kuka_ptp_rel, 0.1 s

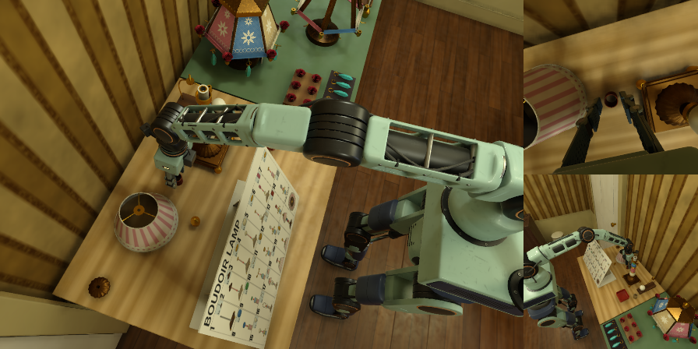R joints -11 79 -20 49 25 50 -7, 718 37 45, 10 0 -100, 0 -100 0, 42. Torso joints 442. Base. Camera 457 373 929, 3 -43 -90, -95 -30 11

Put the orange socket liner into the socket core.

PTP_REL {A1 0.02, A2 0.27, A3 0.03, A4 -0.21, A5 -0.01, A6 -0.08, A7 0.06}
